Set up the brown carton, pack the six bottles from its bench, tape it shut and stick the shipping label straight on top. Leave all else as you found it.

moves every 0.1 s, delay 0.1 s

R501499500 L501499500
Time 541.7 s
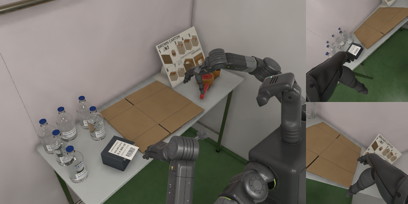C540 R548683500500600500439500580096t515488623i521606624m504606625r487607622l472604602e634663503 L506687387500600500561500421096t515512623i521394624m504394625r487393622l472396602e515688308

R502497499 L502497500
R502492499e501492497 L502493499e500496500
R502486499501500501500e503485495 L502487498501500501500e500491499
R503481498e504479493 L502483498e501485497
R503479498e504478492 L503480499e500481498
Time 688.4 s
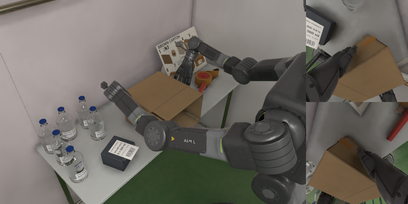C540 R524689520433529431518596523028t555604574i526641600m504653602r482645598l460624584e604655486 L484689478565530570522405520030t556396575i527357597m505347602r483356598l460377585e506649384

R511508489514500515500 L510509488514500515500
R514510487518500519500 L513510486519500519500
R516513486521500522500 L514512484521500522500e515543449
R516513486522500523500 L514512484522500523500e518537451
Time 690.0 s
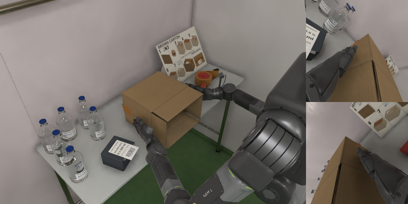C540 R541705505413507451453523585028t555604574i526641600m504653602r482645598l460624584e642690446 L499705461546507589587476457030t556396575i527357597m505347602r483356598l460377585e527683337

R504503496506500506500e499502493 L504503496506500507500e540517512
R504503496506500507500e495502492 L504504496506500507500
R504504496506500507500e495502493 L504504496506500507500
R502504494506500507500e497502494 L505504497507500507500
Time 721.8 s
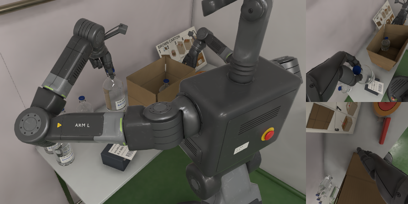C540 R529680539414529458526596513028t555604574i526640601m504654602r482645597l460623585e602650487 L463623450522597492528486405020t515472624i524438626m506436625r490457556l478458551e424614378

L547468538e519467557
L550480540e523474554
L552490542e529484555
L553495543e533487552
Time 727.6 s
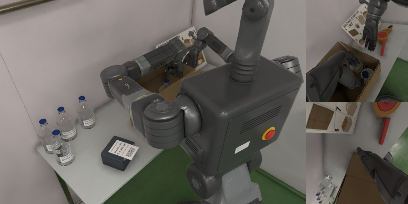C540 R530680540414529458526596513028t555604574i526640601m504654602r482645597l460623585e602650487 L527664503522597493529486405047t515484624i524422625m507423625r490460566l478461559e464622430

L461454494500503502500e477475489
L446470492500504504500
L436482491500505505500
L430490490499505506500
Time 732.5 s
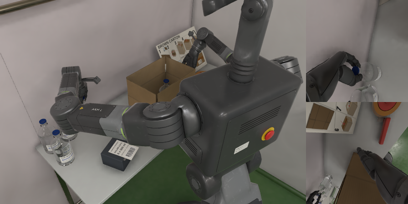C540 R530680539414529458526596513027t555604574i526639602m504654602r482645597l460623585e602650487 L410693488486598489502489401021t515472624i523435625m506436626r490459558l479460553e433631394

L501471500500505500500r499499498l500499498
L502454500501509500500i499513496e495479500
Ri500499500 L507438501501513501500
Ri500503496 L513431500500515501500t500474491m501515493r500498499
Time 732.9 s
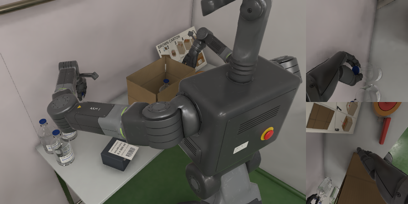C540 R529680539414529458526596513028t555604574i526641600m504654602r482645597l460623585e602650486 L410681488486599490494489401021t517471624i524435625m505436626r490458556l478459551e431625393

L522431502500515500500
L529435503500513499500
L534437504500512500500e502473510
Ri500499500 L537436504500512500500e504470513
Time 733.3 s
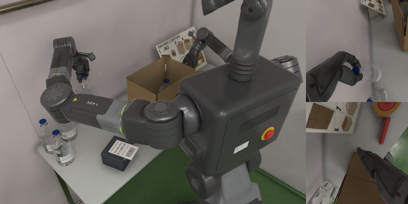C540 R529680539414529458526596513028t555604574i526641600m504654602r482645597l460623585e602650486 L417658489484598494476490404021t517471624i525435625m507436626r490457556l478459551e430617394

L537437504499512500500
Ri501503496 L537438504500511500500
L540440504500512500500
L544444504500513499500
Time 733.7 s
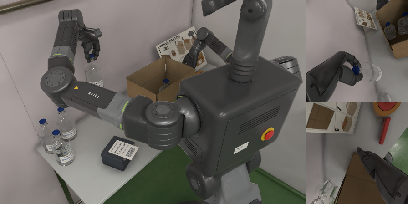C540 R529680539414529458526596513027t555604574i526639602m504654602r482645597l460623585e602650487 L434630492482598497458490410021t517471624i525435625m507436626r490457556l478459551e433603400

L550455505499513499500
L555465506500513500500e517481520
Ri500503496 L561477507500513500500e518487521
L564486507500513500500e519492522
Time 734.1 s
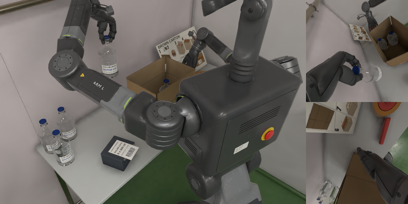C540 R530680540414529458526596513028t555604574i527640601m504654602r482645597l460623585e602650487 L455613494482598500441490420021t517471624i525435625m507436626r490457556l478459551e440596409

L567495507500514500500e521497525
L567496507500513500500e523497524
L564500507500512499500e524499524
L559505506500511499500e523501522
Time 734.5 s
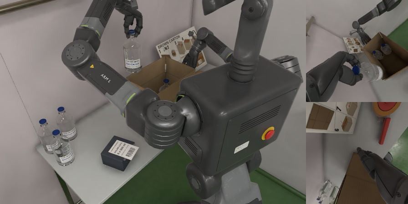C540 R530680540414529458526596513028t555604574i526640601m504654602r482645597l460623585e602650487 L483612498482598503427489433021t517471624i525435625m507436626r490457556l478459551e449595418

L546515504500508500500e516507515
L532526502501505500500e509514511
L517536501e501522505
Re498498502 L507540501t499474490e498524502
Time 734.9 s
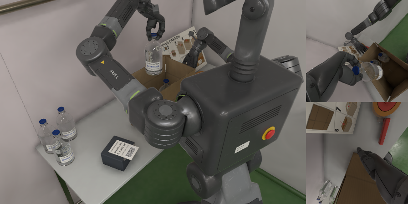C540 R530680540414529458526596513028t555604574i526640601m504654602r482645597l460623585e602650486 L501621501483598505420489441021t517471624i525435625m507436626r490457556l478459551e453600423

L500544502e496524500
L497546502500500500500e496526498
L497545502e497526498
L497545501e498526498
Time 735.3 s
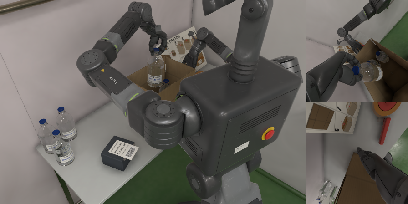C540 R530680540414529458526596513028t555604574i526640601m504654602r482645597l460623585e602650487 L501641502483598505420489441021t516471624i525436625m507436626r490457556l478459551e451611422

L498544500e499524498
L498544499e499525496
L499543499e501524497
L500543498e502524497
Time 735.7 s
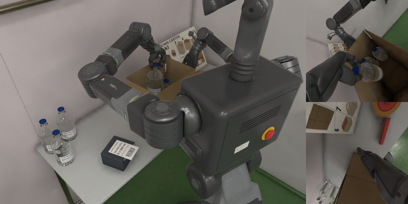C540 R530680540414529458526596513028t555604574i526640601m504654602r482645597l460623585e602650487 L500661503483598505420489441021t516471624i525436625m507436626r490457556l478459551e450622421

L500540498e502520497
L500539498
L500534498
L500529498
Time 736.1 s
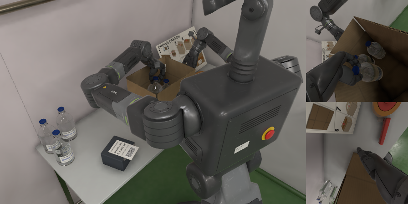C540 R530680540414529458526596513028t555604574i526640601m504654602r482645597l460623585e602650487 L500679503483598505420489441021t516471624i525436625m507436626r490457556l478459551e452631420

L500522499
L500516498
L500510498
L500505498
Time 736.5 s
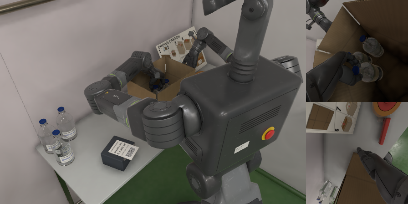C540 R530680540414529458526596513028t555604574i526640601m504654602r482645597l460623585e602650487 L500690503483598505420489441021t516471624i525436625m507436626r490457556l478459551e453635419

hold
L501498498
hold
hold
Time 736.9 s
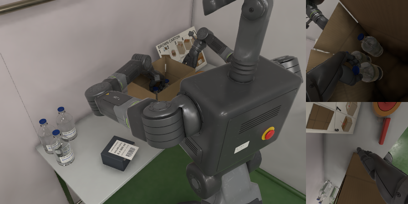C540 R530680540414529458526596513028t555604574i526641601m504654602r482645597l460623585e602650487 L500691503483598505420490441021t516471624i525436625m507436626r490457556l478459551e453636419

hold
hold
L499497498
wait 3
L500499498t500486496i498506498m499508497
Lt500501500i500501500m500501500
Ri500499500 Li500499500m500499500
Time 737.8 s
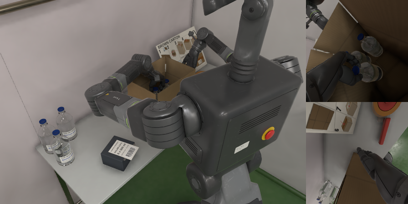C540 R530680540414529458526596513028t555604574i526641601m504654602r482645597l460623585e602650487 L500691503483598505420490441022t516472624i524436625m507436626r490457556l478459551e453636419

Ri500503496 Lt500501500i500498500m501498500
Li500497500m500497500
L500499499t500501500i500497500m500497500
Lt500506499i500492500m500491499r500502504l500500502
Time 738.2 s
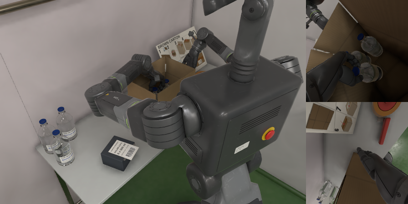C540 R530680540414529458526596513028t555604574i526640601m504654602r482645597l460623585e602650487 L500691503483598505420490441028t515476625i524433625m507433626r490457556l478459551e453636419

Lt500510499i500489500m500489499l500501503
Ri500499500 Lt500510499i500492500r500502507l501502506
Ri501503496 Lt500504500m499497500
Lt500499500i499499500r500500504l500500503
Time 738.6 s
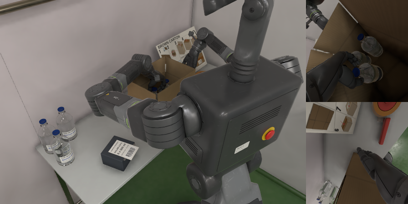C540 R530680540414529458526596513027t555604574i526639602m504654602r482645597l460623585e602650487 L500691503483598505420489441049t515486624i524423625m507422625r490459562l479460556e453636419

Lr500500502l500500502
Lr500500502
hold
Ri500499500 Ll501500501
Ri500503496 Lr500500501
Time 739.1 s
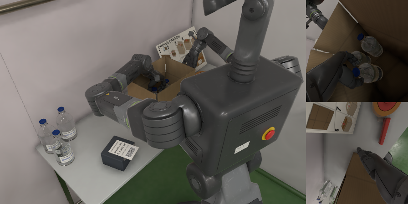C540 R530680540414529458526596513028t555604574i527641600m504654602r482645597l460623585e602650487 L500691503483598505420489441047t515484624i523422625m506422626r490459565l478461559e453636419

Ll500500501
L499498498
L499493498
Ri500499500 L500485499
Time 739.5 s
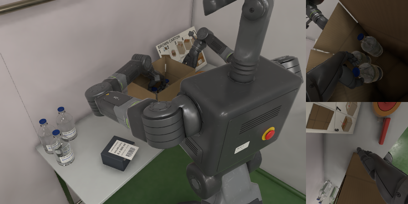C540 R530680540414529458526596513028t555604574i526641600m504654602r482645597l460623585e602650487 L500691503483598505420489441047t515484624i523422625m506422626r490459566l478461560e453636419

L501473499
Ri500503496 L501460497e494478503
L502447495
L502438494
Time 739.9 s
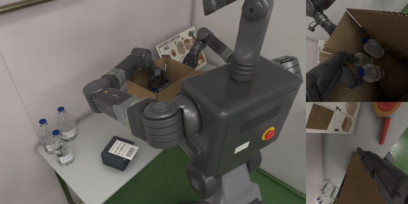C540 R530680540414529458526596513027t555604574i526639602m504654602r482645597l460623585e602650487 L500678502483598505420489441047t515484624i523422625m506422626r490459566l478461560e450628419

L496438492499496499500
L482447491498491499500
Ri501503496 L463464489498484499500
L445478487498478498500e475487474
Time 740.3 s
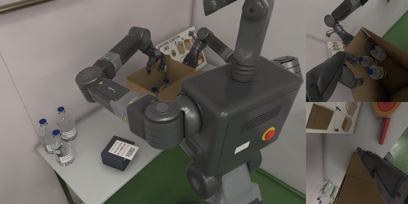C540 R530680540414529458526596513028t555604574i526640601m504654602r482645597l460623585e602650487 L496655500484599503426489434047t515484624i523422625m506422626r490459566l478461560e445617417

L433491485498474497500e472492467
L427498484499472497500e473497464
Ri500503496 L429504482500473496500e476501464
L429506481500474496500
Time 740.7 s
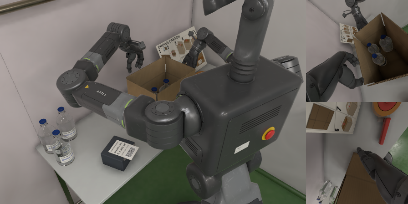C540 R530680539414529458526596513028t555604574i527640601m504654602r482645597l460623585e602650487 L468652494488599495455490411047t515484624i523422625m506422626r490459566l478461560e434616401

L430509480501476496500
L430513478502477496500
L431516477502480497500
L432517477502483498500
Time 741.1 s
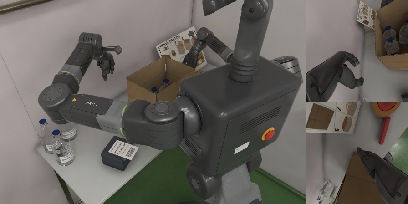C540 R530680539414529458526596513028t555604574i526640601m504654602r482645597l460623585e602650487 L439657485497600494487494401047t515484624i523422625m506422626r490459566l478461560e427619386

L434518476502488498500e493504474
L434519475501493499500
L435520476501497500500
L438522477
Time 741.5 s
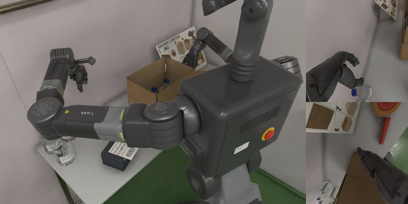C540 R529680539414529458526596513028t555604574i526640601m504654602r482645597l460623585e602650487 L414664477500600496502496400047t515484624i523422625m506422626r490459566l478461560e425621378

L447524479
L463526485
L478526491
L491520496
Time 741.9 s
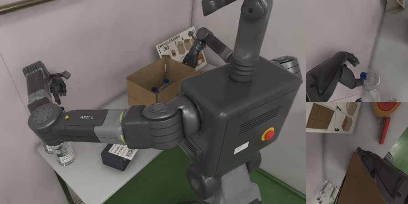C540 R529680539414529458526596513028t555604574i526640601m504654602r482645597l460623585e602650487 L391676468501600497503497400047t515484624i523422625m506422626r490459566l478461560e426626378

L499511499
L502504499
L502500499
hold
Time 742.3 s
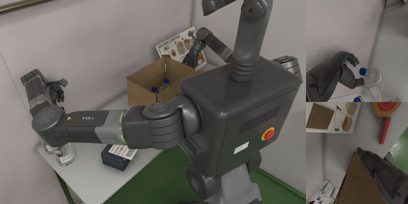C540 R529680539414529458526596513028t555604574i526640601m504654602r482645597l460623585e602650487 L390681468500600497503497400047t515484624i523422625m506422626r490459566l478461560e426628378

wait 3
L502498500
L502498501
L502498500
hold
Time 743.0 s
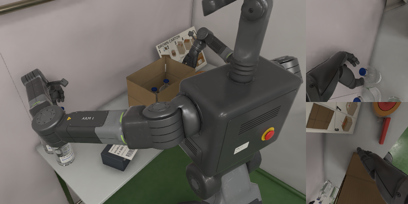C540 R529680539414529458526596513028t555604574i526641601m504654602r482645597l460623585e602650487 L390681468500600497503497400047t515484624i523422625m506422626r490459566l478461560e426628378

hold
L502506499t500498501i500502501m500503500
L502514500t500496501i500505501m500505500
L502522500t500495500i500505500m500505500
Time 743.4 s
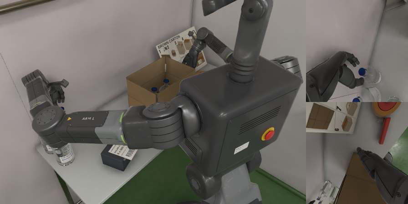C540 R529680539414529458526596513028t555604574i526641601m504654602r482645597l460623585e602650487 L390684468500600496503496400043t515482625i523424626m506425626r490459566l478461560e427629378

Ri500499500 L501525500t500495500i500507500m500505500
Ri500503496 L501520499t500495500i500507500m500505500
L501511499t500496500i500506500m500505500
Lt499495500i500507500m500505500
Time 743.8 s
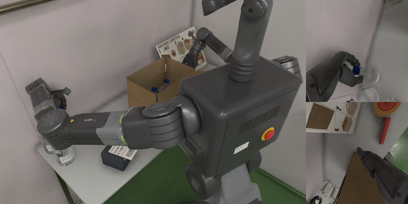C540 R529680539414529458526596513028t555604574i526640601m504654602r482645597l460623585e602650487 L390692468500600497503497400029t516476625i523433626m506432626r490459566l478461560e428633380

Lt499495500i500507500m500505500
Lt500495500i500502500m500506500
Lt500495499i500505499m500503499
Ri500499500 Lt501484495i499510496m500507496r500500498l501500498
Ri501503496 Lt502479493i498513496m500509495r500500497
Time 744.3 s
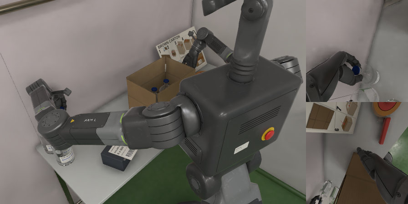C540 R529680539414529458526596513028t555604574i526641601m504654602r482645597l460623585e602650487 L390692468500600497503497400023t515473625i524436626m506435626r490459566l478461560e428633380

Lr500500497l501500497
Lt502479493i498513496m500510496r500500497
Lt502479493r500500497l500500497
Li498514495r500500497
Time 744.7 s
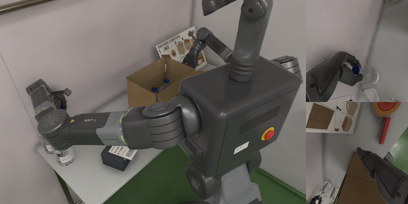C540 R529680539414529458526596513028t555604574i527641600m504654602r482645597l460623585e602650487 L390693468500600497503497400021t515472624i524436626m507436625r490459562l479461556e428633380

Ri500499500 Lt502477492i497515495m499511496r500500497l500500498
Ri500503496 Lt502474491i497516495m499512495r500499497l500499498
Lm499513495l500499498
L501493499t503473490r500499498l500499498e498494502
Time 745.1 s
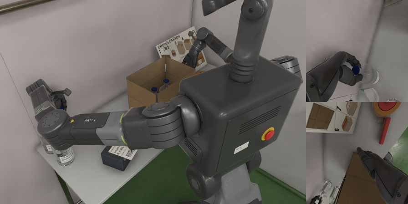C540 R529680539414529458526596513027t555604574i526639602m504654602r482645597l460623585e602650487 L390693468500600497503497400021t515472624i525437626m506436625r490459559l479460554e428633380

L501486499500501500500t503472490i497516494l500499498
Ri500499500 L501469500500504500500t504471489i496517494r499499498
L503453500500508500500l500499499
Ri500503496 L511438502501511500500r500499499
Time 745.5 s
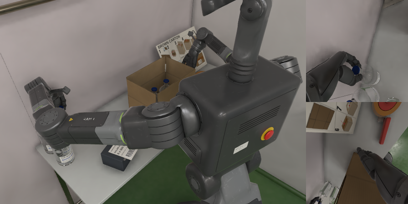C540 R529680539414529458526596513027t555604574i526639602m504654602r482645597l460623585e602650487 L390686468500600496499496400020t515472624i524437626m506436625r490458556l478459551e427628379

L521435503500513500500
L533437506500512500500
Ri501504495 L543442507500511500500e497479499
L549447508500509500500e498480500
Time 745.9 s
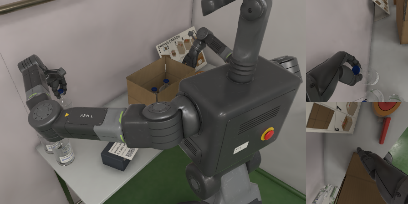C540 R529680539414529458526596513028t555604574i526640601m504654602r482645597l460623585e602650487 L399662470499600497482497402020t515472624i524437626m506436625r490457556l478458551e425620378

L552448509500509500500e500483505
L554448509500509500500e501482510
L553449509500509499500e503482514
Ri500499500 L553448509500509499500e505482518
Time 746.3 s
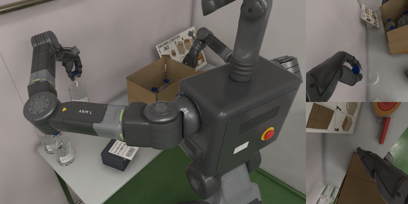C540 R529680539414529458526596513028t555604574i527641601m504654602r482645597l460623585e602650487 L420641473498600497469496405020t515472624i524437626m506436625r490457556l478458551e425612380

Ri500503496e498497500 L553448509500509499500e506479521
Re498501500 L554450508500510500500e508478524
Re498502501 L554453508500510500500e511479526
L557460509500509500500e513481529
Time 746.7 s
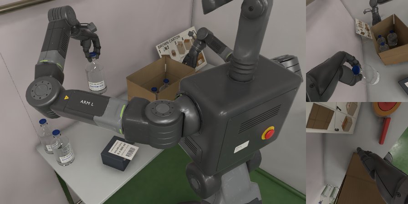C540 R529680539414529458526596513028t555604574i526640601m504654602r482645597l460623585e602650486 L442622477498600497456497410020t515472624i524437626m506436625r490457556l478458551e428604389

Ri500499500 L561470510500509500500e514484527
Ri500503496 L566482510500509500500e515489528
L569491511500509500500e517491529
L570496511500509499500
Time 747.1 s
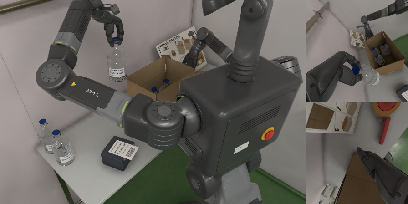C540 R530680540414529458526596513028t555604574i526640602m504654602r482645597l460623585e602650487 L468612482497600497445496417020t515472624i524437626m506436625r490457556l478458551e434598401

L570497511500509499500
L568498510500508500500
Ri500499500 L564501509500507500500
Ri501503496 L554510507500506500500e521499523
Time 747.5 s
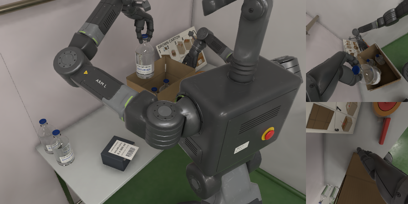C540 R530680540414529458526596513028t555604574i526641600m504654602r482645597l460623585e602650487 L497612487497600497435496424020t515472624i524437626m506436625r490457556l478458551e444597414

L541520505501504500500
L528531502
Ri500503496 L517539500
L510544497500500499500
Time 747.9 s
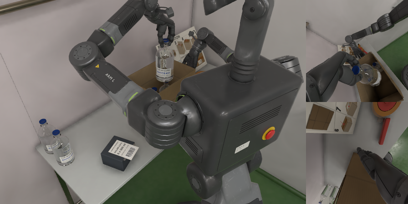C540 R530680540414529458526596513028t555604574i527641600m504654602r482645597l460623585e602650487 L513623489497600497431496427020t515472624i524436626m506436625r490457556l478458551e448602419

L506546495
Ri500499500 L505547494e496526497
Ri501503496 L504547495e496524496
L503546496e497526495
